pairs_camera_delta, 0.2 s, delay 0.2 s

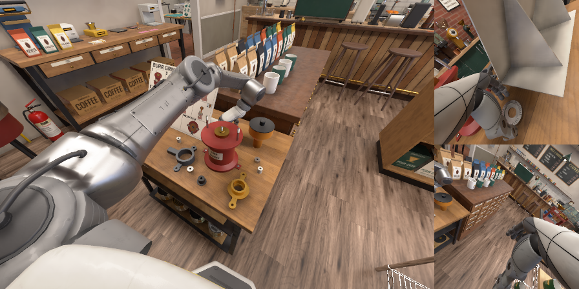R 499 17 125, 0 70 71, 42 -65 64, 104, tips 9 -10 133, 25 112 135, 7 113 135, -11 113 131. L 49 -63 788, 0 71 71, 93 -26 26, 66, tips 12 -10 134, 25 -92 136, 7 -93 135, -11 -44 71. Base. Head 25 45. Camera 546, 0 -70 -71

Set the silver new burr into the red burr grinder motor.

R: position x=+0 y=+0 z=+0 | L: position x=+2 y=+10 z=+9 grip=+1 thumb thumb_x=+0 thumb_y=+0 thumb_z=+0 index index_x=+0 index_y=+0 index_z=+0 middle middle_x=+0 middle_y=+0 middle_z=+0 ring ring_x=+0 ring_y=+0 ring_z=-1 | base forward=+0 left=+0 turn_left=+0.0
